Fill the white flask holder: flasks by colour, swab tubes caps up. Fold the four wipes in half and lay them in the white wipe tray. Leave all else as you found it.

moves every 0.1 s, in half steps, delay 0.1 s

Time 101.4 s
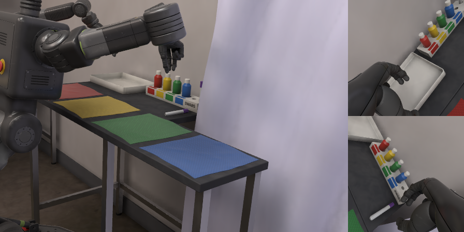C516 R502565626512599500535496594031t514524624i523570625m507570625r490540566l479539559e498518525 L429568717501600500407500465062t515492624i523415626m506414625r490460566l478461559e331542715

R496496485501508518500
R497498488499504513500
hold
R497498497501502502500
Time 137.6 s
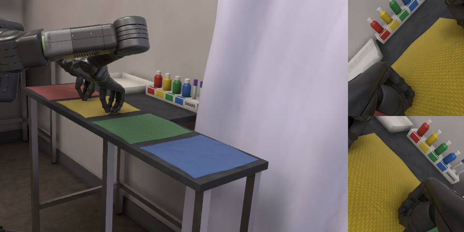C516 R449608627501600501560499580000t515536621i521544623m505544622r487547622l472549609e474530545 L419608664502600501413502452000t514462621i522457623m505456622r488454621l473451609e334558701

R498500499t501499502m499505503 L498502499i497513493m500506498
R498502499t502511498i499495498m499500500 L498504499
R499498498t503524491i498486494m500494498 L499498498t504477490m500506497
Rt504528488i498484492m501493497 L499498498
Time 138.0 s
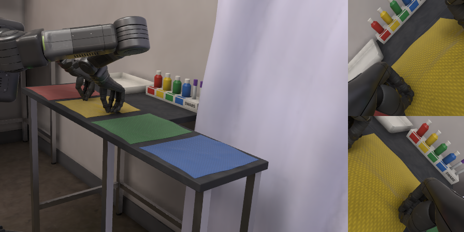C516 R449608627502600501560498580000t514537623i520546624m504546624r487547622l472549609e474530545 L419608664502600501413503452000t515461622i522455624m507456623r488454621l472451609e334558701

Ri498484492m501493497
Rt505526488
Lt504477489
hold
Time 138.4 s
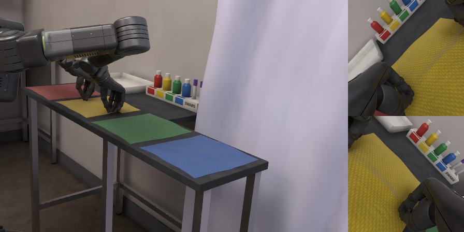C516 R449608627502600501560498580000t515539623i521545624m507545624r487547622l472549609e474529545 L419608664502600501413502452000t515461622i522455624m507456624r488454621l472451609e334558701

R498500501t504526488 Lt503478490
R498498501t503520492i499492496m498498498r499505501l499504501 L499498498t503483493i498509495m498501498r499495502l499496501
R498496501t501499500i500511502m497515502r498521503l496516503 L500494500t501503501i500490502m497485503r498482503l496482503
R501492502499500502500t500474503i500534503m498534503r497536501l498534501 L502490501499500502500t500525503i500466503m499466503r498465502l499471502
R501488504497500505500t500466503i499537501m499539501r499534499l500532499 L503488503497500503500t500533503i499463502m500464502r499466500l502471500
R501488504t500469502i499526500m499531499r502522497 L502486501497500503500t500529502i499469500m500475500r501479498l502478498
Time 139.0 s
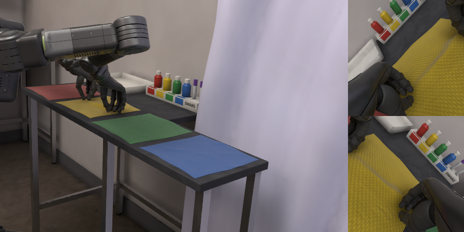C516 R449607627501600500560499580021t515529624i522565627m504566627r485572624l469572612e474529545 L419607664501600500413501451021t515471624i523436627m505435627r486430624l469430612e334558701

R501488502499500502500t500484499i499515498r503510498l502510498 L502488501499500502500i498484498m499486498r502491498l501487498
Rm500505499r502504499l502505499 L500492500499500502500m499492499r502495498l501492498
Rl502504499 Lr501496499
Rm500499500 Li500499500
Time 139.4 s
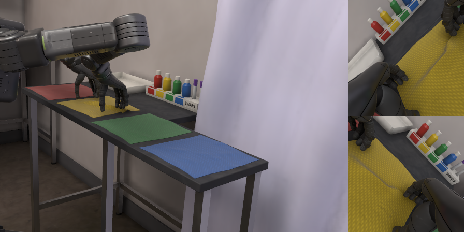C516 R449605628499600499560501580066t515507624i521587626m504588625r488587622l472589609e474528545 L420605664499600499413498452065t515493625i521413625m504414625r488414622l472412610e335557701

hold
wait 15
R499494498501500498500t500504500i500497500m500497500r500496500l500498500 L499496498503500497500t500498500i500503500m500503500r500504500l500502500
R498492499505500495500t500505500i500495500m500495500r500495500l500496500 L499496498505500495500t500496500i500505500m500505500r500505500l500503500
R498488499508500492500t500505500i500495500m500495500r500495500l500496500 L497494497508500492500i500505500m500505500r500505500l500503500
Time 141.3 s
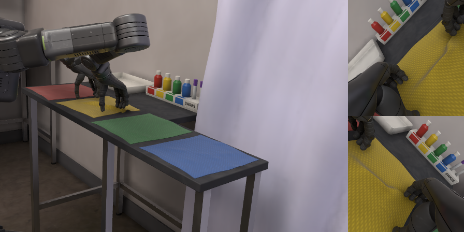C516 R449605628500600500560500580064t515507624i521586625m504586625r488586621l473588609e474528545 L420605664500600500413500452064t515493625i521414625m504414625r488414621l473413610e335557701

R497486497510500489500t500505500i500495500m500495500r500496500l500495500 L495494497510500489500t500496500i500505500m500505500r500504500l499500499
R497484497511500487500t500507500m500498500r500495500l500494500 L497492497511500487500t500497500l499498498
R499486498511500487500t500501500m500498500r500498500l500498500 L497492497511500487500t500498500i500501500m500501500l499499498
R505488505510500489500t500505500i500497500m500498500r500496500l500496500 L497492497511500489500t500491499i500505500m500503500l499501498
